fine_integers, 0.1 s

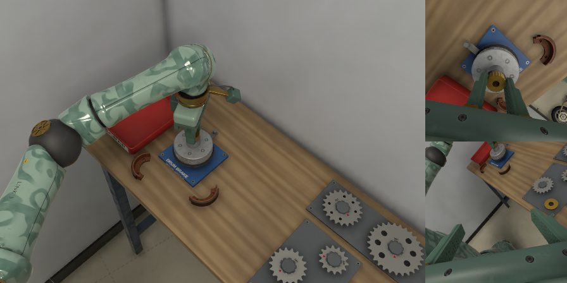R 392 -57 1081, 16 77 -62, 87 -41 -29, 110. L 601 413 923, 0 -1 -100, -80 -59 1, 28. Camera 279 -40 1673, 37 44 -82, 79 -61 3
39192,-5743,108060,-20619,-11170,-7331,11000,60129,41304,92304,27931,-14105,116,2834

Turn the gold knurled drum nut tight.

39164,-5709,108069,-20613,-11181,-7332,11000,60082,41372,92242,27594,-14658,141,45
